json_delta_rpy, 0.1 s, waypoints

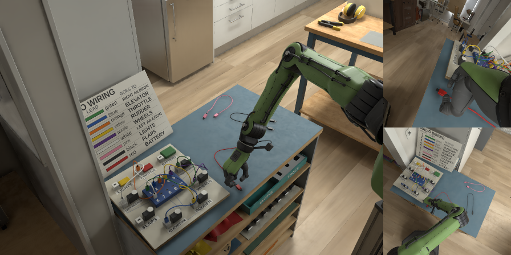R 283 -436 896, -5 15 -99, 98 19 -2, 10, tips 17 28 106, 18 63 107, 6 43 74, -10 40 65. Base. Camera 733 317 1941, -26 -71 -66, -92 38 -4

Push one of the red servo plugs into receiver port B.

{"arm": {"position": {"x": -0.1, "y": 2.6, "z": -9.8}, "rotation": {"roll": -3.4, "pitch": -1.1, "yaw": -2.3}, "grip": 0.09, "thumb": {"thumb_x": -0.3, "thumb_y": 1.6, "thumb_z": -0.8}, "index": {"index_x": 0.0, "index_y": -1.5, "index_z": -0.8}, "middle": {"middle_x": 0.0, "middle_y": 0.0, "middle_z": -0.4}, "ring": {"ring_x": 0.0, "ring_y": 0.2, "ring_z": -0.7}}}
